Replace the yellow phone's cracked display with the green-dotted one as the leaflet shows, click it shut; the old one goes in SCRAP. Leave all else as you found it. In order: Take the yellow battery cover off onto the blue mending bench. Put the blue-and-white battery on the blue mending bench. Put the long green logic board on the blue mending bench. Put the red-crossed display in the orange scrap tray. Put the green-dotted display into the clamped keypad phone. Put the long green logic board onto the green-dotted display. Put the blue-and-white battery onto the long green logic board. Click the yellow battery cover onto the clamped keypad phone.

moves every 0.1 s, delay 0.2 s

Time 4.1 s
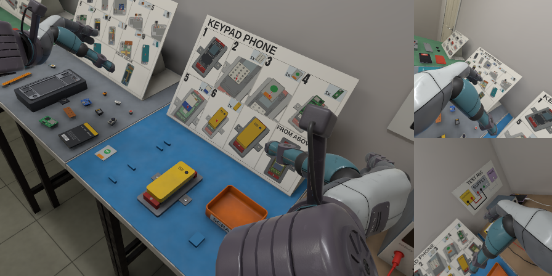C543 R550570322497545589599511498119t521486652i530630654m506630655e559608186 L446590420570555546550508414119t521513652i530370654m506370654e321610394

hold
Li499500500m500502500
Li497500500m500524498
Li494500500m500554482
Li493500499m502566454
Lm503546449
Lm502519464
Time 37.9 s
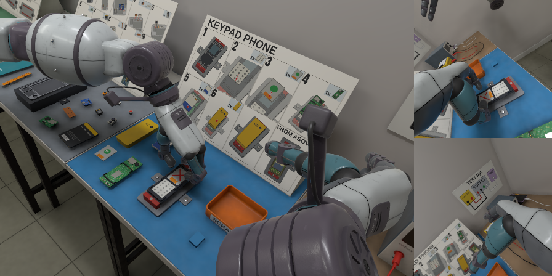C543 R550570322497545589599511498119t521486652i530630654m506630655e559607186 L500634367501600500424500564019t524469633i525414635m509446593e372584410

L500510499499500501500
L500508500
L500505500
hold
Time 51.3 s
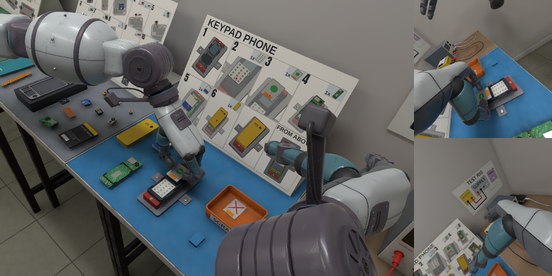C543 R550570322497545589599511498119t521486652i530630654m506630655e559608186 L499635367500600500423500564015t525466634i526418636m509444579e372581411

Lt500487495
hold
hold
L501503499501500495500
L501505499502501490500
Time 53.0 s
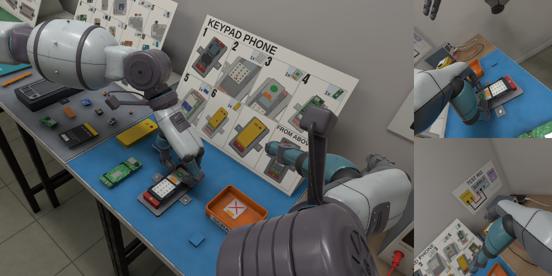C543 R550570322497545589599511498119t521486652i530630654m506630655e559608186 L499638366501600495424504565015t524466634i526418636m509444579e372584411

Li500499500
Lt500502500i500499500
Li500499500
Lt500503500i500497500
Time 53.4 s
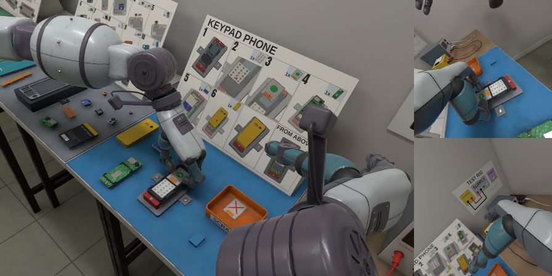C543 R550570322497545589599511498119t521486652i530630654m506630655e559608186 L499638367497600499424499565015t524466634i526417636m509444579e374582411

Li499497500
hold
hold
hold
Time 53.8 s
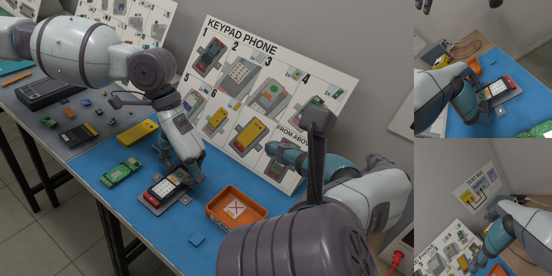C543 R550570322497545589599511498119t521486652i530630654m506630655e559608186 L499638367497600499424499565019t524469634i526415635m509444579e374582411

hold
L500494500t500503500i499495500m500501503
L499487501m500501507
L491482503i500497500m500500507
L481482506m500500508
L467488510500499499500t500501499i500501499m500500507e466493500
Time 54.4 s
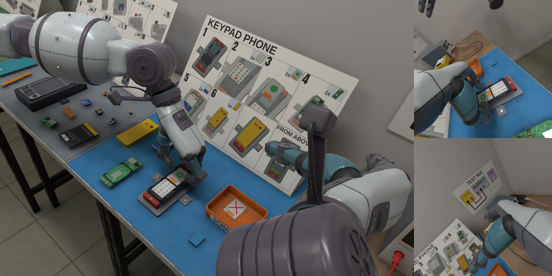C543 R550570322497545589599511498119t521486652i530630654m506630655e559608186 L499634367497600499424499565024t524472634i525410636m509446584e374581411

L457495514e452496499
L453500516500500499500i500501500m500500503e447499497
L454504515500500499500e451502494
L464511512500500499500e459503494
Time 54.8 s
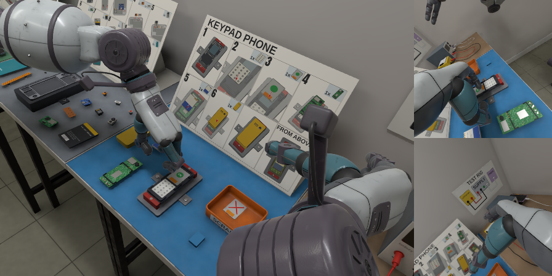C543 R550570322497545589599511498119t521486652i530630654m506630655e559608186 L481630372499600500423500564025t524473633i525411635m509446592e354579410

L476518508
L488520504
L496516501
L499510500
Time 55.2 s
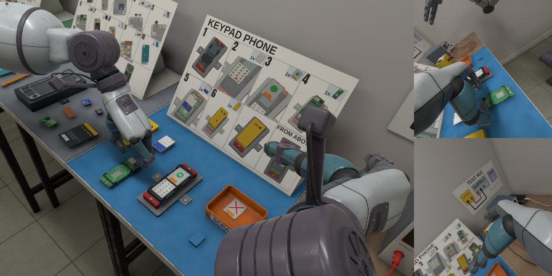C543 R550570322497545589599511498119t521486652i530630654m506630655e559608186 L470635375501600500423501564025t524473633i525411635m509446593e342580408

hold
hold
hold
hold
L500504501
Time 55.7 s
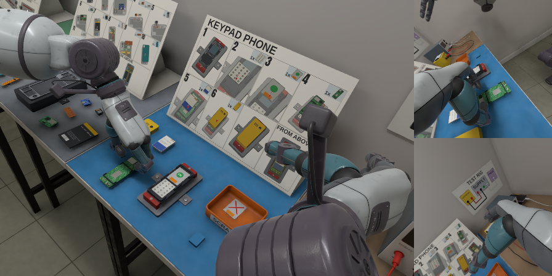C543 R550570322497545589599511498119t521486652i530630654m506630655e559608186 L470639375500600500423500564025t524473633i525411635m509446593e341582407

L499508501
L499509501
L500507500
L500504500
L500502500
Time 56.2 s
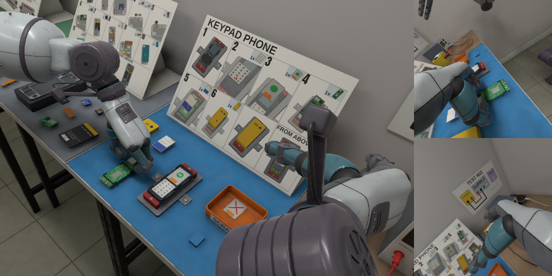C543 R550570322497545589599511498119t521486652i530630654m506630655e559608186 L469641376500600500423500564025t524473633i525411635m509446593e341583407

hold
Lt500499501i500502500
Lt500495500i501505500
Li501505500
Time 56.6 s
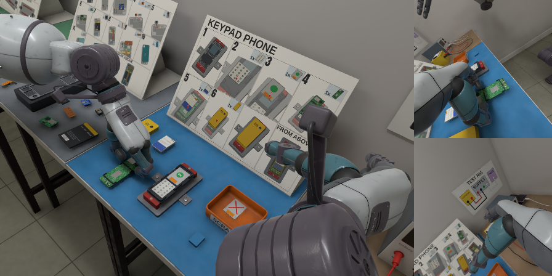C543 R550570322497545589599511498119t521486652i530630654m506630655e559608186 L469642376500600500423500564025t524473633i525411635m509446593e341584407

Lt500496500i501505500
Lt500498500i500504500
Lt500500499i500503498
Lt501492497i502510496m500500497
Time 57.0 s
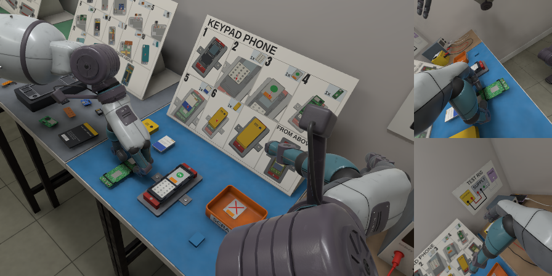C543 R550570322497545589599511498119t521486652i530630654m506630655e559608186 L469642376500600500423500564018t524469633i526416636m509446593e341584407

Lt502484494i503516492m500501496
Lt502482493i503517492m500500496
Lt502480492i503519492m500500496
Lt501481492i503518492m500500496
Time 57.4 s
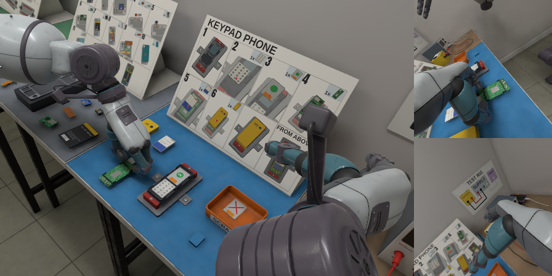C543 R550570322497545589599511498119t521486652i530630654m506630655e559608186 L469642376500600500423500564018t524469634i526417635m509446589e341584407

Lt501482493i503518493m500500496
Lt501483493i503517493m500500496
L500500500t501484493i502516493m500500496
L500497500t501485494m500500496
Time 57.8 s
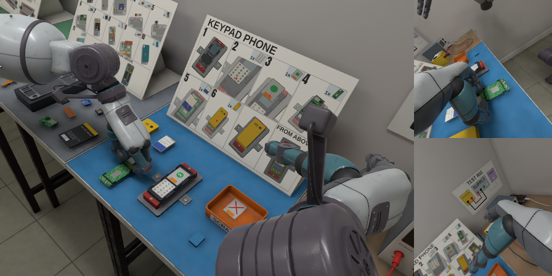C543 R550570322497545589599511498119t521486652i530630654m506630655e559608186 L469642376500600500423500564017t524469634i526417636m509446584e341584407

L500493500t501486494i502514494m500499497
L500487500m500499498
L501481500t501487494
L503474499i502513495m500499499e505489501
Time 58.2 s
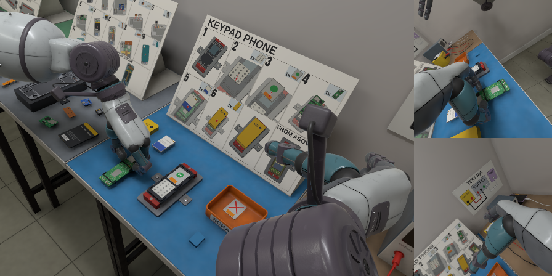C543 R550570322497545589599511498119t521486652i530630654m506630655e559608186 L469640376500600500423500564018t524469634i526417636m509445580e341583407

L509471497t501487495e509485503
L521477493
L533487488t500488495
L545494485i502512494
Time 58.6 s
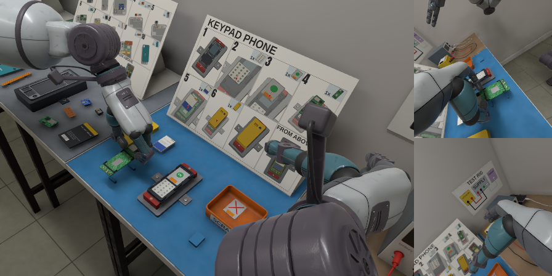C543 R550570322497545589599511498119t521486652i530630654m506630655e559607186 L472629375501600500423500564018t524469634i525417636m509444579e342579408

L549498484e553499504
L545503485t501489495i502512495e547499502
L537507488e538501500
L523512492
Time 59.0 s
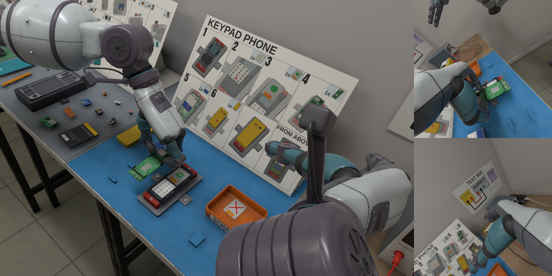C543 R550570322497545589599511497119t521486652i530630654m506630655e559608186 L491627369499600499423500564018t524469634i525417636m509444579e361578411

L511513497
L503509500
hold
hold
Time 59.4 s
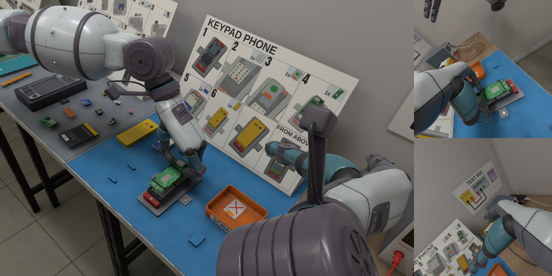C543 R550570322497545589599511498119t521486652i530630654m506630655e559608186 L500632367500600500423500564018t525469634i525417636m509444579e373579411

hold
hold
hold
L501505501497500497500
L501510501495500494500
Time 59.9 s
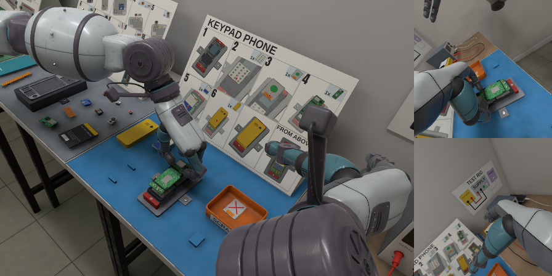C543 R550570322497545589599511498119t521486652i530630654m506630655e559608186 L500632367500600500423500564018t525469634i525417636m509444579e373580411

L500511501496500495500
L500508500
L500504498
L499502497
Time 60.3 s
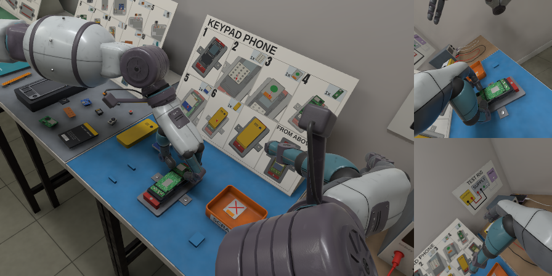C543 R550570322497545589599511498119t521486652i530630654m506630655e559608186 L500635367506600495424508564018t525469634i525417636m509444579e370584410

L498501499498500502500
L499502501497500503500
L499503501498501502500
L499501501500501501500
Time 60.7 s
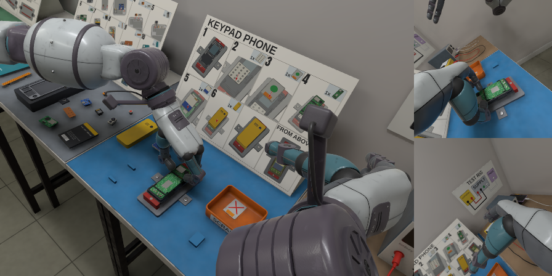C543 R550570322497545589599511498119t521486652i530630654m506630655e559608186 L500636366505600493423508564018t524469634i525417636m509444579e370585410

L500500501503501503500
L501501500505500505500t500492497i502510496
Lt500497499i501504499e507489501
Lt500501500i500499500
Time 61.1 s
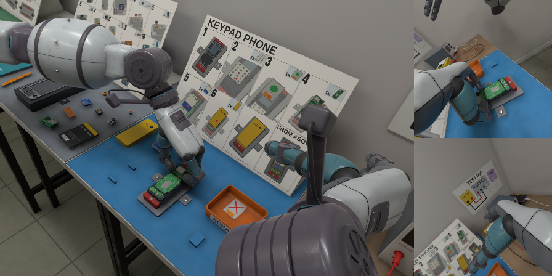C543 R550570322497545589599511498119t521486652i530630654m506630655e559608186 L500637367501600495424504565018t525468634i525417636m509444579e371585410

hold
Lt500502500
Lt500502500i500498500
Lt500504500i499496500
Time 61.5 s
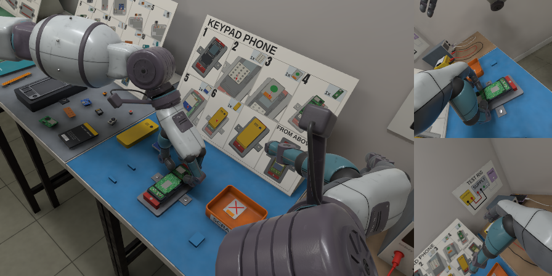C543 R550570322497545589599511498119t521486652i530630654m506630655e559608186 L500637367499600497424501565019t525469633i526416636m509444579e373583411

Lt500502500i499496499m500501503
Lt499500500m500500507
Lt500499500i500500499m500500507
Lm500500507
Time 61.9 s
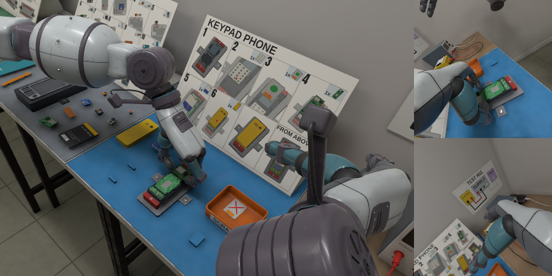C543 R550570322497545589599511498119t521486652i530630654m506630655e559608186 L500637367499600497424501565024t524473634i525412636m509445580e373583411

Lm500501506
Lm500501506
hold
L500500500500500501500
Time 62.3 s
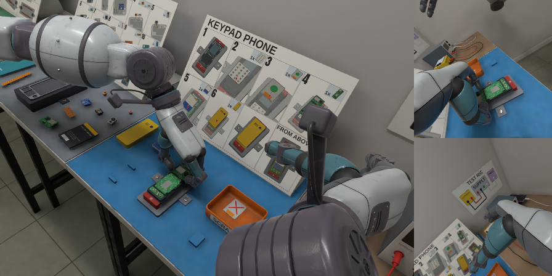C543 R550570322497545589599511498119t521486652i530630654m506630655e559608186 L500637367499600497424501565023t524472633i525412635m509445590e373583411

Lm500500501
hold
L500499500i500501500
L500494500t500499500
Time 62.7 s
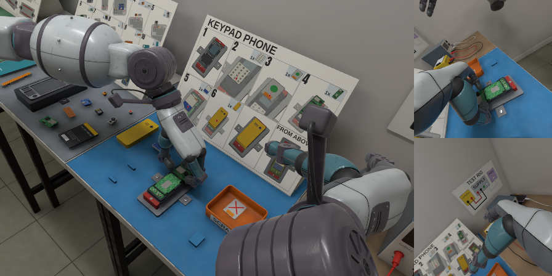C543 R550570322497545589599511498119t521486652i530630654m506630655e559608186 L500637367498600497424501565023t524471633i525412635m509446593e374582411

L499488502
L496484510
L492484520501500499500
L487490532
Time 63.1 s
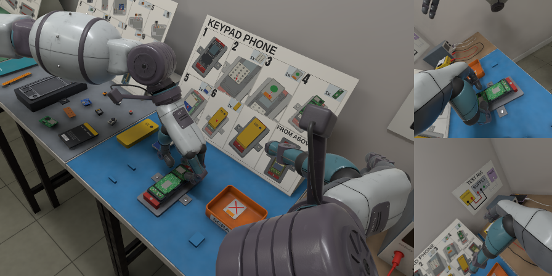C543 R550570322497545589599511498119t521486652i530630654m506630655e559608186 L499634367498600497424501565021t524471633i525413635m509446593e373581411

L483496542501500499500e478499500
L483500546e477498500
L483503545502499500500
L486511535
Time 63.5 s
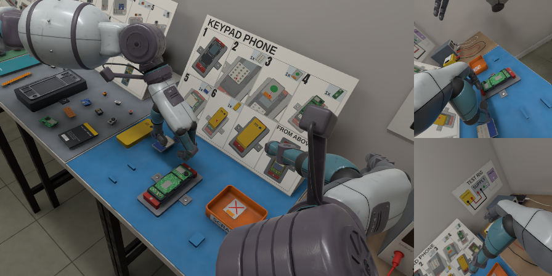C543 R550570322497545589599511498119t521486652i530630654m506630655e559608186 L493630382500600498424501565021t524471633i525413635m509446593e366580411

L491516525501500500500
L495518513
L498516505
L500509501
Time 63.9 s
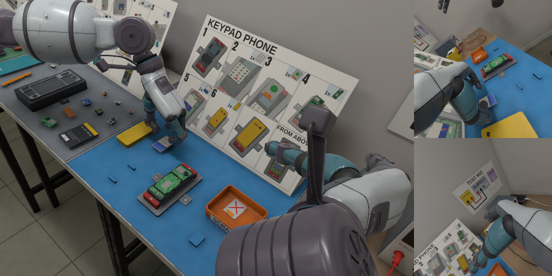C543 R550570322497545589599511498119t521486652i530630654m506630655e559608186 L487635395500600499423501564021t524471633i525413635m509446593e359582410

hold
hold
hold
hold
L500504500
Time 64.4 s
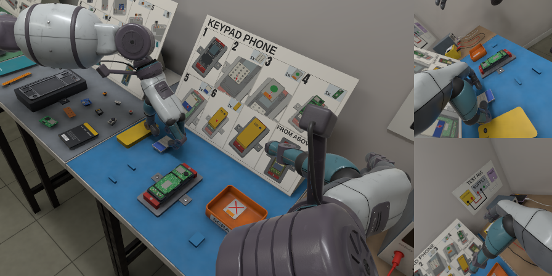C543 R550570322497545589599511498119t521486652i530630654m506630655e559608186 L487638396500600500423500564021t524471633i525413635m509446593e359584410

L501509500e499500500
L501510500500499499500
L501507500
L500504500500500500500
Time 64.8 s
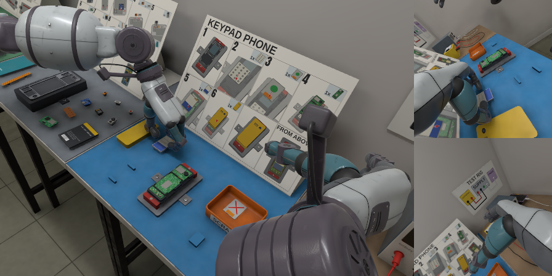C543 R550570322497545589599511498119t521486652i530630654m506630655e559608186 L487641396500600500423500564021t524471633i525413635m509446593e359584410

L500501500
hold
Lt499499500i500502500
Lt500496500i501505500
Lt500496500i501505500
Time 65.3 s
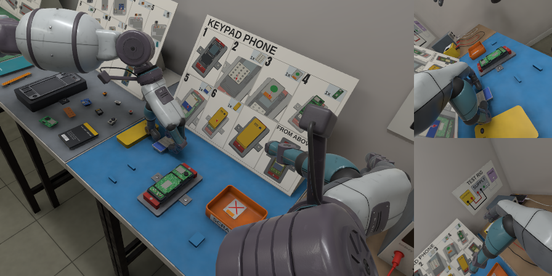C543 R550570322497545589599511498119t521486652i530630654m506630655e559608186 L488642396500600500423500564021t524471633i525413635m509446593e359585410

Lt500496500i501505500
Li500503500
Lt500502500i500501500
Lt500495497i501507497m500500498
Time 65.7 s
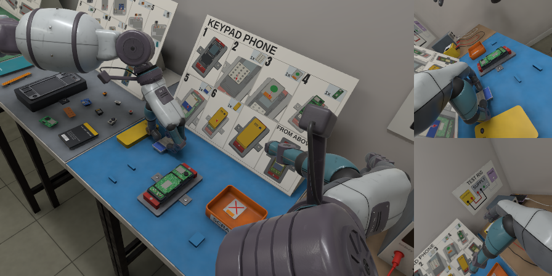C543 R550570322497545589599511498119t521486652i530630654m506630655e559608186 L488642396500600500423500564015t524467634i526418636m509446593e359585410

Lt501488495i502513494m500501496
Lt502484493i503516492
Lt502486494i503514493m500500496
Lt501485494i503515494m500500496
Lt501486495i502514494m500500496
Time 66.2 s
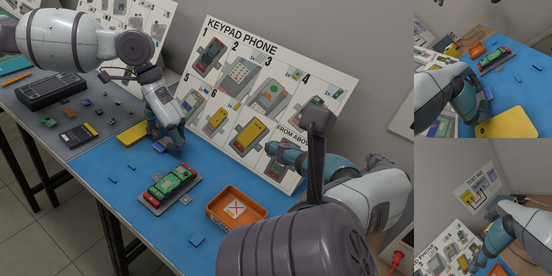C543 R550570322497545589599511498119t521486652i530630654m506630655e559608186 L488642396500600500423500564015t524467634i526419635m509446589e359585410

Lt500487495m500500496
L500500500t500489495i501512495m500500496
L500497500i502511495m500500496
L500493500t501490496i502511496m500500497
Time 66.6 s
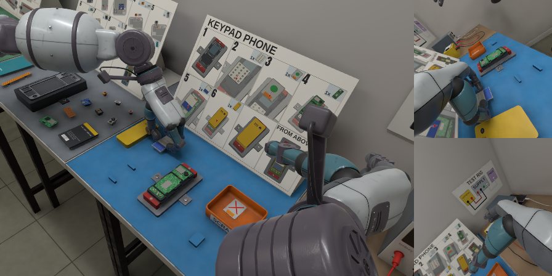C543 R550570322497545589599511498119t521486652i530630654m506630655e559608186 L488642396500600500423500564014t524467634i526419636m509446584e359585410

L500487500t501491496i502510496m500499497
L500482498
L501478491m500498499
L502478482t500492497i501509496
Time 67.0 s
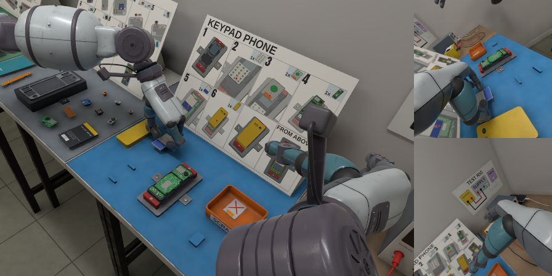C543 R550570322497545589599511498119t521486652i530630654m506630655e559608186 L487638396500600500423500564015t525467634i526419636m509445579e359583410

L505485468e506490501
L507493457e509492501
L507498450e511495501
L507500449
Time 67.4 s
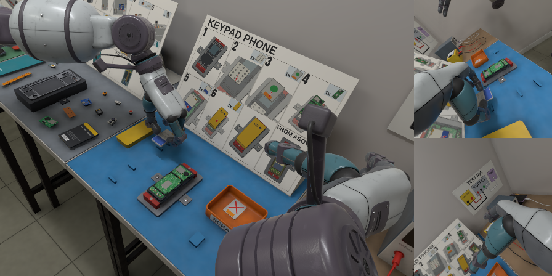C543 R550570322497545589599511498119t521486652i530630654m506630655e559608186 L489631388500600500423500564016t524467634i526419636m509444579e360580410

L507502452500501500500t500493497i501508497
L505503460
L504506473
L502509486
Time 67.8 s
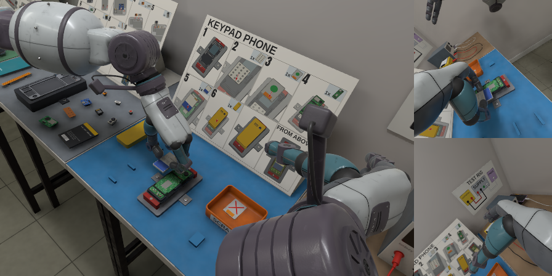C543 R550570322497545589599511498119t521486652i530630654m506630655e559608186 L493630368500600501423500564016t524467634i526419636m509444579e366579411

L500507495
hold
hold
hold
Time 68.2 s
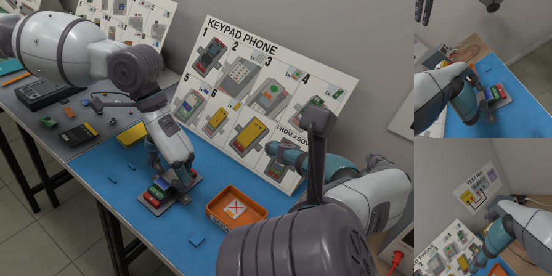C543 R550570322497545589599511498119t521486652i530630654m506630655e559608186 L494633360500600500424500564016t524467634i526419636m509444579e369581411

hold
L501502500499499494500e488501500
L502504499499498489500
L500505500499499491500
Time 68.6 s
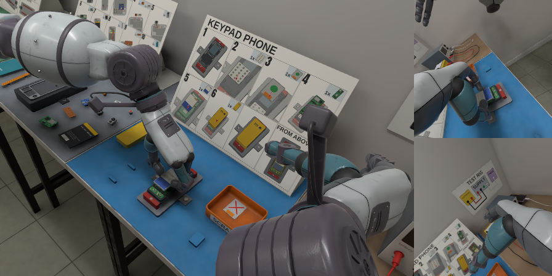C543 R550570322497545589599511498119t521486652i530630654m506630655e559608186 L494633360503600500423503564016t524467634i526419636m509444579e367581411

L499504500
L499503499
L499501498499500501500
L499501499496500503500
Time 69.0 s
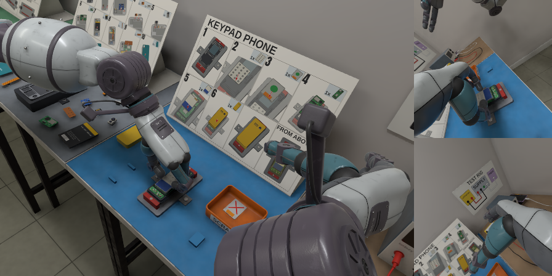C543 R550570322497545589599511498119t521486652i530630654m506630655e559608186 L494635360511599499423509563016t524467634i526419636m509444579e363583410

L500501501494500505500
L500502502496500504500
L499501502499500502500
L500501501503500504500
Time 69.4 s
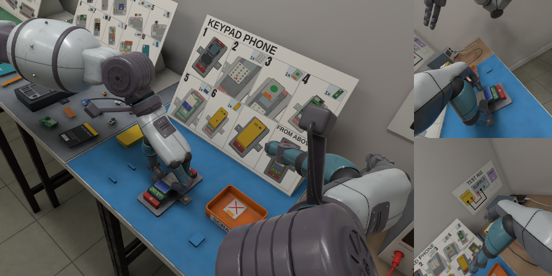C543 R550570322497545589599511498119t521486652i530630654m506630655e559608186 L494635359507600493423509563016t524467634i526419636m509444579e364584410

L501502500506500507500t500495498i501506498
L502501499505500505500t500499500i500502499
Lt500501500i500500499
Li500499500
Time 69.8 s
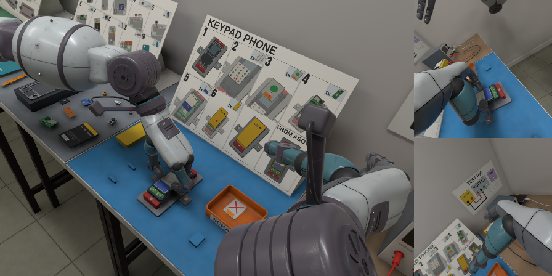C543 R550570322497545589599511498119t521486652i530630654m506630655e559608186 L494636360500600498422501563015t524467634i526419636m509444579e368582411

Lt500501500i500498500
L500500500t500502500
Lt500503500i499495500m500501504
Lt500502500m500502508
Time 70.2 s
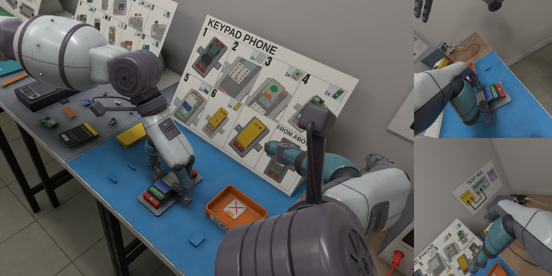C543 R550570322497545589599511498119t521486652i530630654m506630655e559608186 L494636360499600499422500563017t524468634i526418636m509444579e369581411

Lt500500499i499498499m500502509
Li500500499m500501508
Lm500500506
hold
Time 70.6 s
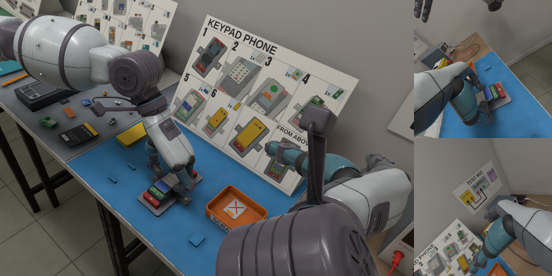C543 R550570322497545589599511498119t521486652i530630654m506630655e559608186 L494636360499600499422500563020t524470633i525414635m509446588e369582411

hold
L500496500
L500492500
L500486500
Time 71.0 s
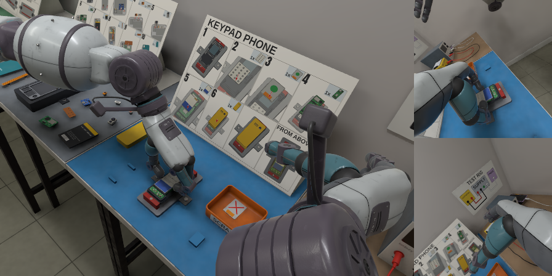C543 R550570322497545589599511498119t521486652i530630654m506630655e559608186 L494636360499600499422500563019t524470633i525414635m509446592e369582411

L500483500
L500484500m500500501e502490500
L500489500
L500494500
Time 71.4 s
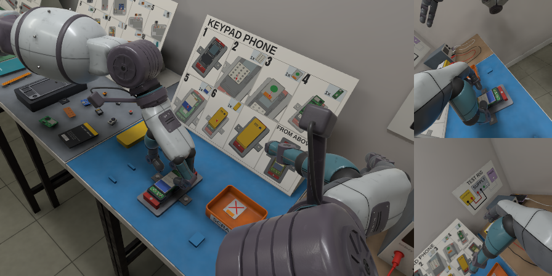C543 R550570322497545589599511498119t521486652i530630654m506630655e559608186 L494630360500600499422501563020t524470633i525414635m509446592e369580411

hold
hold
hold
Lt501500502i500499503
Lt501507510i498490512
